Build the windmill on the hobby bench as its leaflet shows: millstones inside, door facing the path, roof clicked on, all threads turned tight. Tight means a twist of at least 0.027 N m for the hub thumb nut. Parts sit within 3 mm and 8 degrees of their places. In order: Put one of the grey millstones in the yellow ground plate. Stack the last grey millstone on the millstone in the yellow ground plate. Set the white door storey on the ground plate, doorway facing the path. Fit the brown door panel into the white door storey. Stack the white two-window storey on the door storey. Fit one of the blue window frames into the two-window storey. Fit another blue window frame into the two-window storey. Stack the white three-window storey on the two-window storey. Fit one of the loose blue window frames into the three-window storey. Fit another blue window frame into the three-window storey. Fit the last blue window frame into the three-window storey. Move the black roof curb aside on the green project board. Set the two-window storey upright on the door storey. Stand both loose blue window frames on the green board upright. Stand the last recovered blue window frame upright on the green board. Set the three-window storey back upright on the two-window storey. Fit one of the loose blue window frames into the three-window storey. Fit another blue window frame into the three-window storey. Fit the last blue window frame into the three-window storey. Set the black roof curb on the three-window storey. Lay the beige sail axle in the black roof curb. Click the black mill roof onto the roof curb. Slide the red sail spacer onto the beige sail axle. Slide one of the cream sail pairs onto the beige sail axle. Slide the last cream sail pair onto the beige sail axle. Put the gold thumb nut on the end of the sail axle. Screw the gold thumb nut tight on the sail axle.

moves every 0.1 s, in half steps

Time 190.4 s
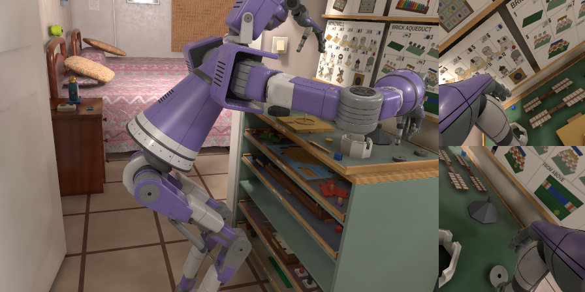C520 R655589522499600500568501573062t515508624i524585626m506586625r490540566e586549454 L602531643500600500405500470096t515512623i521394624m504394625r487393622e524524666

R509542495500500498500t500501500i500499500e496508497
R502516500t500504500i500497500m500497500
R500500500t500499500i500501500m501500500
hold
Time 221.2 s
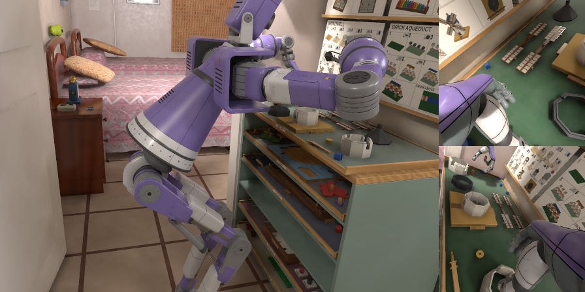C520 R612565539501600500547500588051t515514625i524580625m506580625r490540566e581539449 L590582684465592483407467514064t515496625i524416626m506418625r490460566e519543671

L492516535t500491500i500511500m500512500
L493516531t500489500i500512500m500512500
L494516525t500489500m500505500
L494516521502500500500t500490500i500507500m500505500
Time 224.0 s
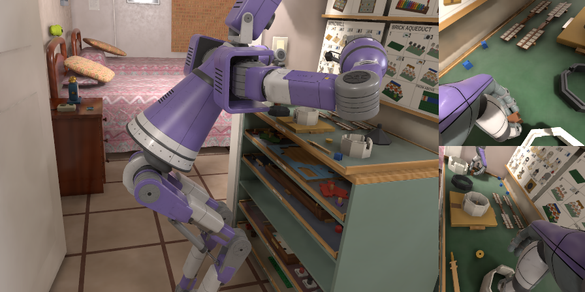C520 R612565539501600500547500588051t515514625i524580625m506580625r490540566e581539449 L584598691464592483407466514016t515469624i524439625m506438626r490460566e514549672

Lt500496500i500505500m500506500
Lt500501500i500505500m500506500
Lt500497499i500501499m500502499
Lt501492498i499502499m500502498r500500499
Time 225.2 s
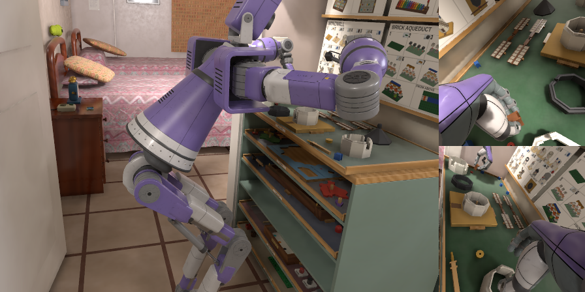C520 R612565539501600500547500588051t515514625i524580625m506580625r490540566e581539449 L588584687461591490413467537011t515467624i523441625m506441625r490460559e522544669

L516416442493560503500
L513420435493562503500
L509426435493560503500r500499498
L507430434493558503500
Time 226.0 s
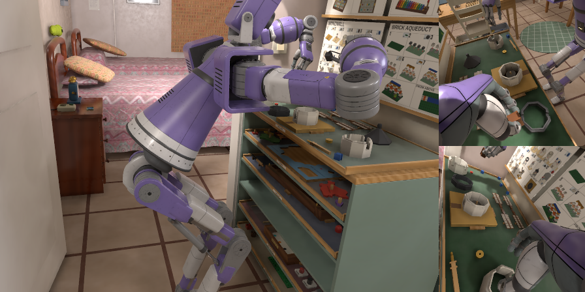C520 R612565539501600500547500588051t515514625i524580625m506580625r490540566e581539449 L590555661462591517474471592011t515467624i523441625m506441625r490458556e538525660

L496454426492560501500e511428467
L496462426492560501500e510436465
L494468426492560501500e508446467
L493476422492560499500e507458473
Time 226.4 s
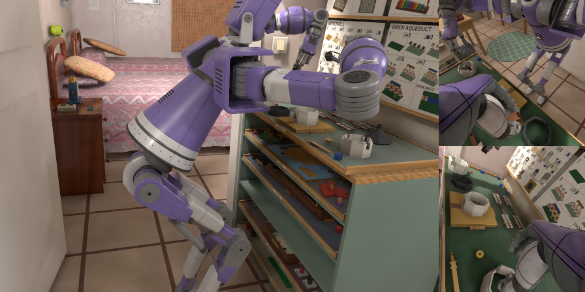C520 R612565539501600500547500588051t515514625i524580625m506580625r490540566e581539449 L589548646472592527516476596011t515467624i523441625m506441625r490458556e540512653

L491486421490560498500e506470477
L491498421492560497500e507480483
L491510421492560497500e511490486
L489524419492560497500e514498488
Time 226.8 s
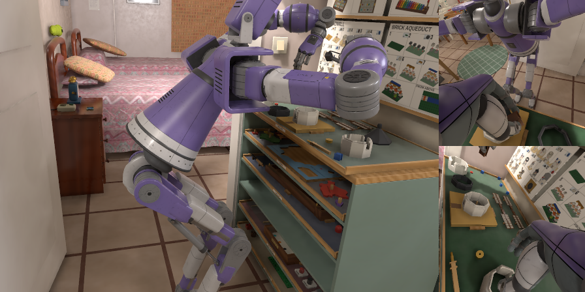C520 R612565539501600500547500588051t515514625i524580625m506580625r490540566e581539449 L588548629487594532555480581011t515467624i523441625m506441625r490458556e541507649

L489540417492560497500e518504487
L491556421495558495500e520508487
L492570426495558495500e527516486
L493584432495558495500e533524485
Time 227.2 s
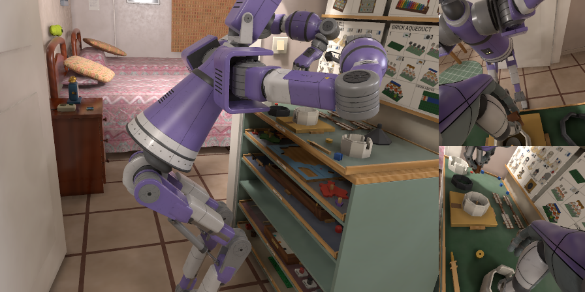C520 R612565539501600500547500588051t515514625i524580625m506580625r490540566e581539449 L586561613504595531583480551011t515467624i523441625m506441625r490458556e546508646

L495588444497554495500e533528485
L496584461496546497500e528530490
L499568480496534499500e519528497
L499544492496520499500
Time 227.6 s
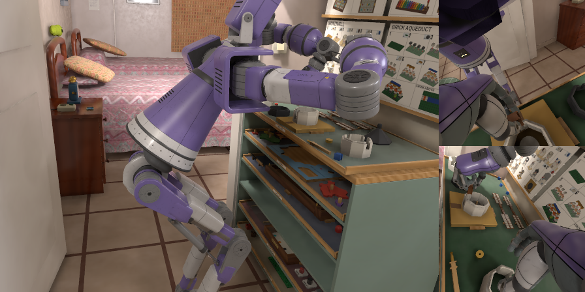C520 R612565539501600500547500588051t515514625i524580625m506580625r490540566e581539449 L586577606514596526595480525011t515467624i523441625m506441625r490458556e552514644

hold
hold
L500498500
L500500500502498502500
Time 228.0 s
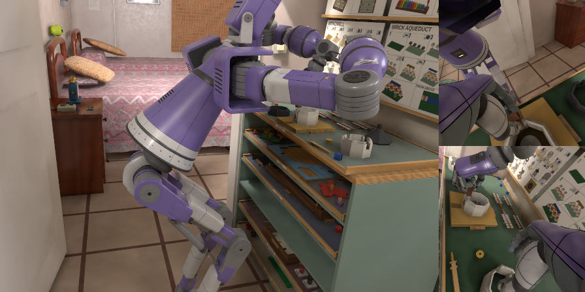C520 R612565539501600500547500588051t515514625i524580625m506580625r490540566e581539449 L586578606514596525595480524011t515467624i523441625m506441625r490458556e552515644

L502504500502498511500
L502510498503498519500
L502512498501498516500
L502512498
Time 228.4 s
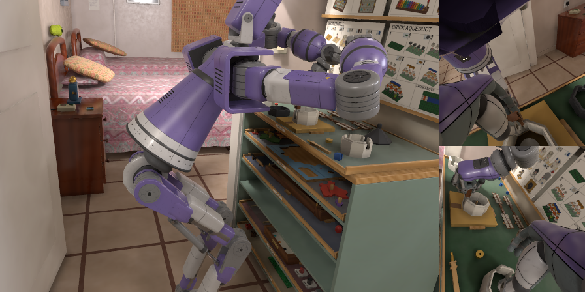C520 R612565539501600500547500588051t515514625i524580625m506580625r490540566e581539449 L586579606504596527596489525011t515467624i523441625m506441625r490458556e555518641

L500510500t499490497m500506498r500499500
L500510500
L500508500
L500508500
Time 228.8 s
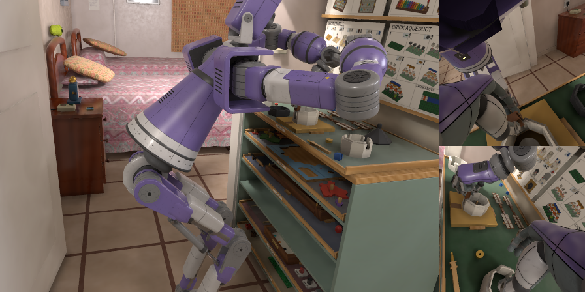C520 R612565539501600500547500588051t515514625i524580625m506580625r490540566e581539449 L586581605504596527596489525011t514467624i523441625m506441626r490457556e556519641

hold
L500502502
hold
Lt502490498
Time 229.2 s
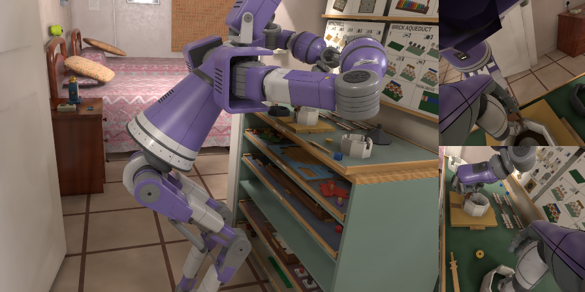C520 R612565539501600500547500588051t515514625i524580625m506580625r490540566e581539449 L586582606504596527596489525011t514467624i523441625m507441626r490457556e556519641

L500504500
L500514500
L500524500500498500500
L500528502498496500500e499508504
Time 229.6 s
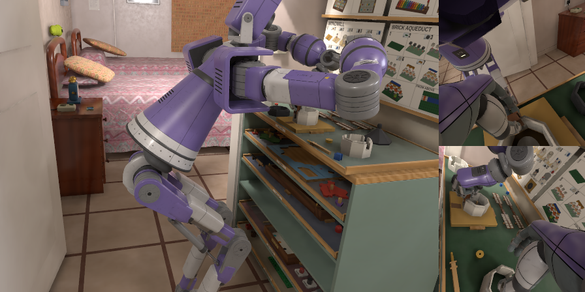C520 R612565539501600500547500588051t515514625i524580625m506580625r490540566e581539449 L586585606504596527596489526011t515467624i523441625m506441626r490457556e556521641

L500528502
L500524500498498500500
L500522500
L500514500
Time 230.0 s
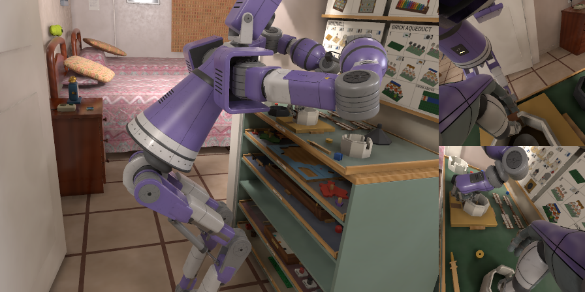C520 R612565539501600500547500588051t515514625i524580625m506580625r490540566e581539449 L586590606504597526596489527011t515467624i523441625m506441626r490457556e557523642

hold
L500500500
hold
Lt500492498i500504499m500505498
Lt500497499i500501499m500502499
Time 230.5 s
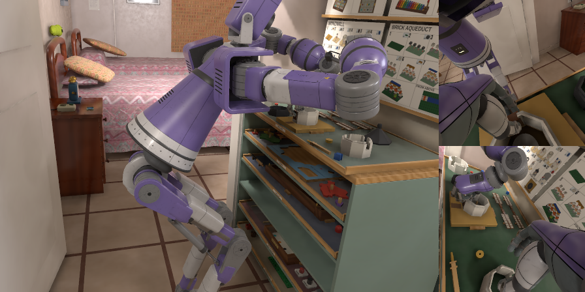C520 R612565539501600500547500588051t515514625i524580625m506580625r490540566e581539449 L586590606504597526596489527011t515467624i524441625m507441626r490457556e557523642

Lt500501500i500499500m500499500
Lt500501500
L500498500t500502500i500498500m500498500
L500480500t500502500i500497500m500497500
L500462502498496500500t500505500i500494500m500493500r500501501
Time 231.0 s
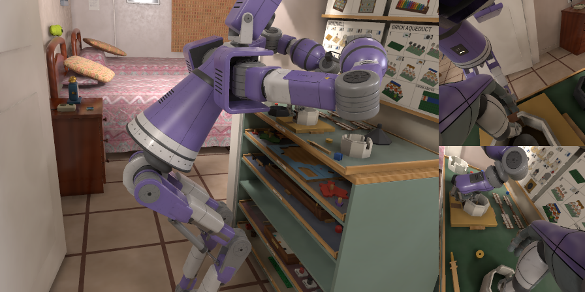C520 R612565539501600500547500588051t515514625i524580625m506580625r490540566e581539449 L586589606504597526596489527016t515470625i524439625m507439626r490457556e557523642

L499458506497480495500t500510500i500489501m500488500r500501505e477476516
L496464513495462491500t500514499i500485500m500485499r500501505e465478531
L491476529490452486500t500517500i500482500m500483499r500501505e445488552
L487484540483446481500t501518500i500482500m500483500r500501505e423502570
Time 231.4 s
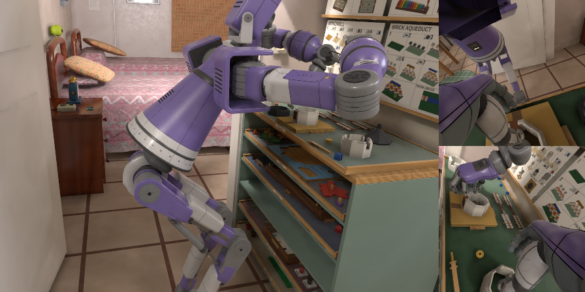C520 R612565539501600500547500588051t515514625i524580625m506580625r490540566e581539449 L586582608504597524589486544040t514481624i524426626m507425625r490458560e550519648

L484490550479444478500t501518500i500482500m500482500r500501505e406508578
L481492556477446478500t500518500i500482500m500482500
L480494562475444480500t500516499i500485500m500484500
L479496563474444484500i500493500
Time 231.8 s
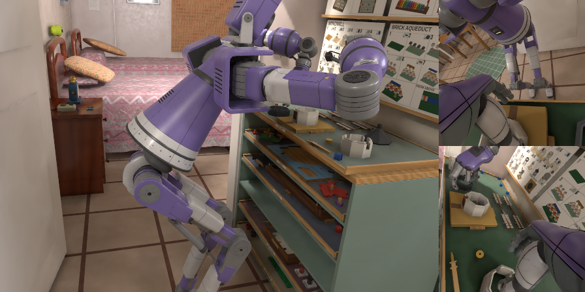C520 R612565539501600500547499588051t515514625i524580625m506580625r490540566e581539449 L582580619513599510557484581091t515506625i524399626m507400626r490459566e529523664

L477498565474444488500i500496499
L477500565471446489500
L477498567473444493500
L476498571472442497500
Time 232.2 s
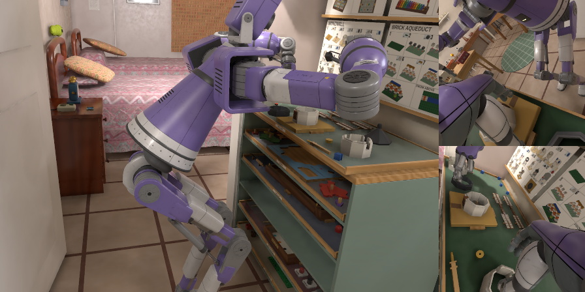C520 R612565539501600500547499588051t515514625i524580625m506580625r490540566e581539449 L578579633519598497519499598096t515510624i524397625m507396626r490459566e506532672

L476500571475442502500
L476500569477444504500
L478498569481442507500
L478496569482440509500
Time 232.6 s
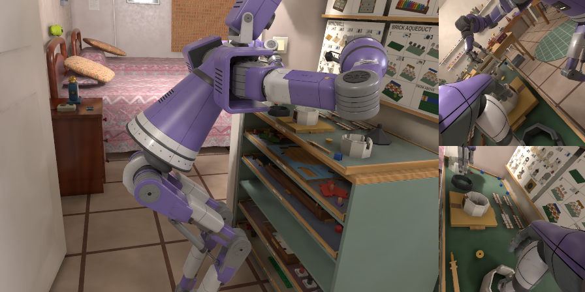C520 R612565539501600500547500588051t515514625i524580625m506580625r490540566e581539449 L573579647519597488477516596096t515510624i524397625m507396626r490459566e489539673

L479498567486440512500
L479498565488440514500
L481498564491440515500
L484498562493440517500
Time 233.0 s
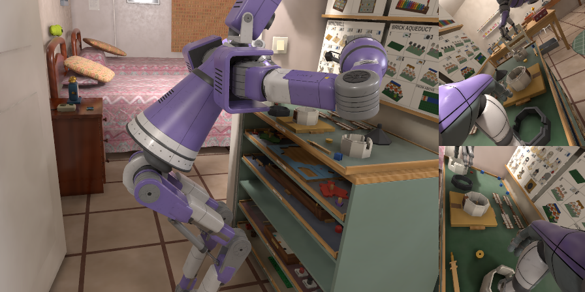C520 R612565539501600500547500588051t515514625i524580625m506580625r490540566e581539449 L569578661516598487438520576096t515510624i524397625m507396626r490459566e478543671

L484498560497438518500
L486498559499438516500
L487498557501438516500
L487500553504440515500e481510491
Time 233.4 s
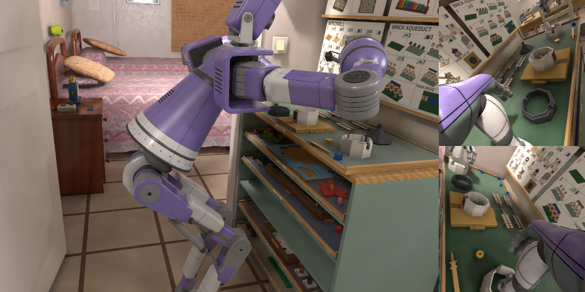C520 R612565539501600500547500588051t515514625i524580625m506580625r490540566e581539449 L566578672509599490412513545096t515510624i524397625m507396626r490459566e472545669

L490502551506438515500e483510493
L492504549508438513500e487508494
L493510543508438511500e490504496
L494516537509440508500
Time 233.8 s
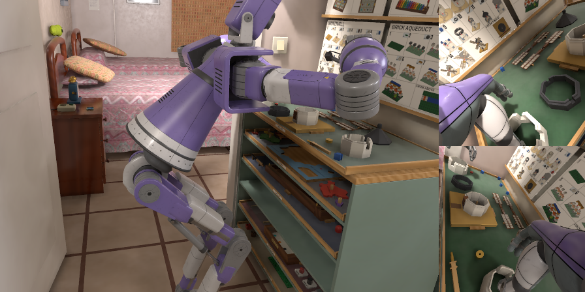C520 R612565539501600500547500588051t515514625i524580625m506580625r490540566e581539449 L563579684501600497400501498096t515510624i524397625m507396626r490459566e469546668

L496528526505448505500
L498532514502462500500
L499524506502478498500
hold
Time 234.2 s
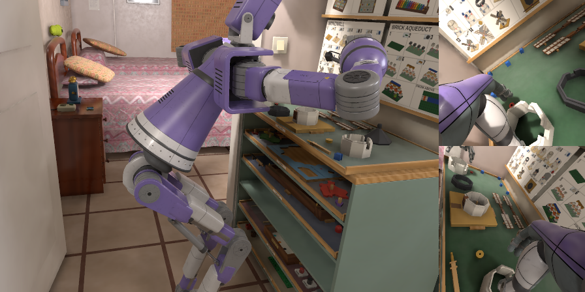C520 R612565539501600500547500588051t515514625i524580625m506580625r490540566e581539449 L563585688500600500405500469096t515510624i524397625m507396626r490459566e467547667

L500502500
hold
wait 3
L498500500500500502500
hold
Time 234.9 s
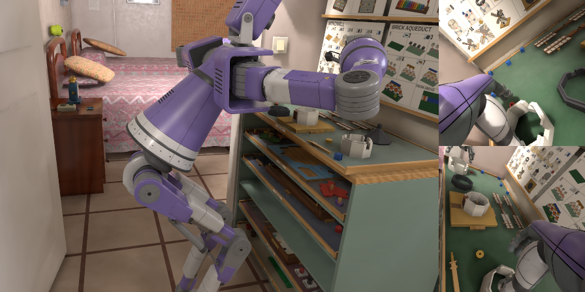C520 R612565539501600500547500588051t515514625i524580625m506580625r490540566e581539449 L562585688500600501405500469096t515510624i524397625m507396626r490459566e467547667

hold
hold
L500520500
L500538500
L500544500498498498500
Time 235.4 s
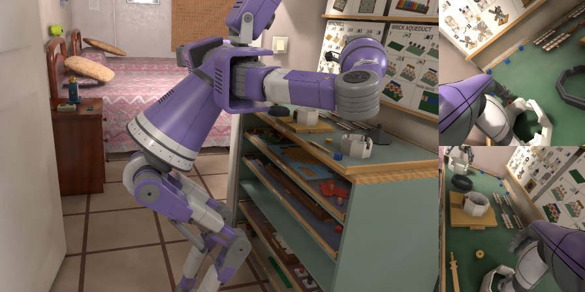C520 R612565539501600500547500588051t515514625i524580625m506580625r490540566e581539449 L562589688499600500405500469096t515510624i524397625m507396626r490459566e466547667

L500536500
L500520500500500500500
L500508500
hold
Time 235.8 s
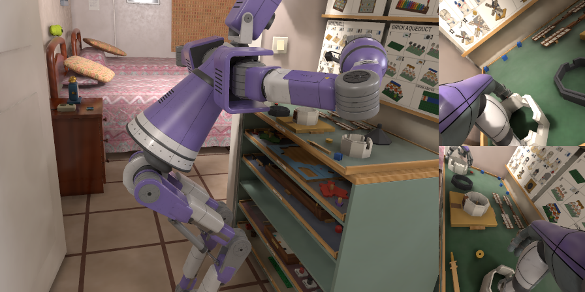C520 R612565539501600500547500588051t515514625i524580625m506580625r490540566e581539449 L563594688500600500405500469096t515510624i524396625m507396626r490459566e466547667

hold
Lt500495501m500502500
Lt500493501m500504500
Lt500495501
Lt500499500m500504500
Lt500495501i500503501m500501500
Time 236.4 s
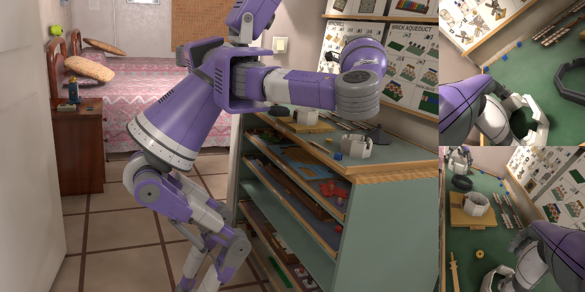C520 R612565539501600500547500588051t515514625i524580625m506580625r490540566e581539449 L563594688500600500405500469096t515508624i524396625m507398625r490459566e466547667

Lt500488502i500506501m500504500r500500498
Lt500481503i500508503m500507501r500500497
Lt500481503
L500496498i499508502m499508500r500500497
L501478496500506500500r500500497
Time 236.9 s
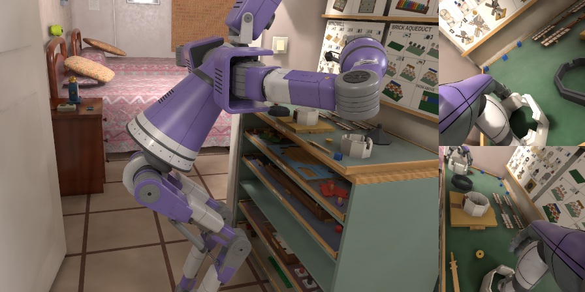C520 R612565539501600500547500588051t515514625i524580625m506580625r490540566e581539449 L562593688500600500405500468093t515505625i524397625m507398626r490459563e466547667

L506458491500514500500
L515444470500528500500r500500497
L525438445500542500500
L533444424500548500500
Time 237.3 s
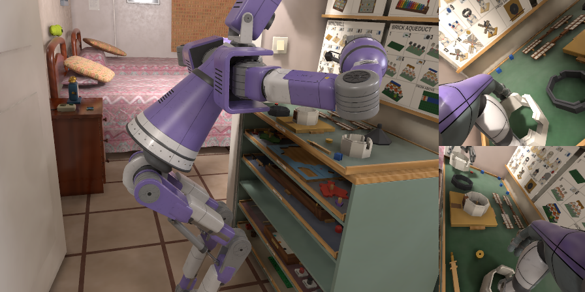C520 R612565539501600500547500588051t515514625i524580625m506580625r490540566e581539449 L565583682500600500401500487093t515505625i523397625m506398625r490459559e469546668

L539452413500550500500r500499497
L542460408500550500500
L544464406500550500500
L542470404500548500500t500483502m501509501r500499499
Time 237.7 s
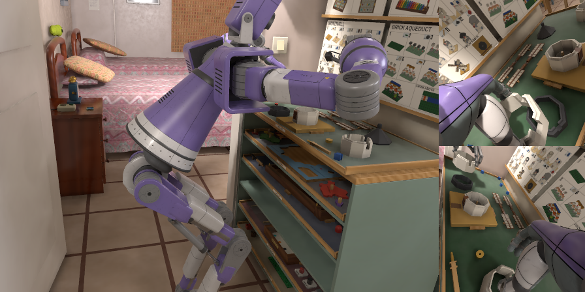C520 R612565539501600500547500588051t515514625i524580625m506580625r490540566e581539449 L573574663500600501403500523093t515505625i523397625m506398625r490458556e478542671

L542474404500546502500
Re502500500 L542474406498546502500e569468509
L544476404498548500500e572462504
L544478404500548498500
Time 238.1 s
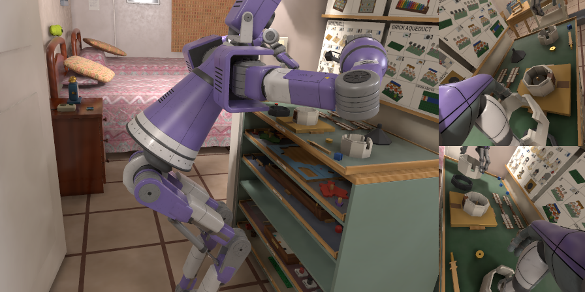C520 R612565539501600500547500588051t515514625i524580625m506580625r490540566e582539449 L582569643500600500416500554092t515505625i523397625m507398626r490457556e493535673

L542482404500548500500
L542486404498550500500
L545490402498552500500
L542502408500552500500e599480476
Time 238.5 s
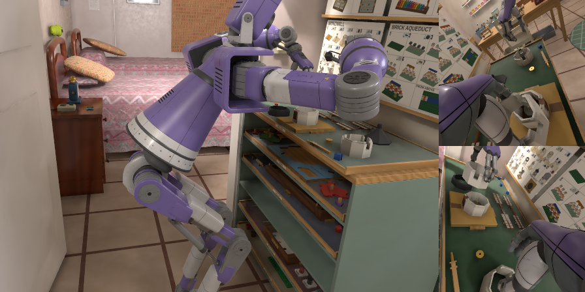C520 R612565539501600500547500588051t515514625i524580625m506580625r490540566e582539449 L591566622500600501441500581092t515505625i523397625m507398626r490457556e512530671

L538514415500552500500e592486473
L526532443500542500500
L513540472498530500500
L504528490498514500500
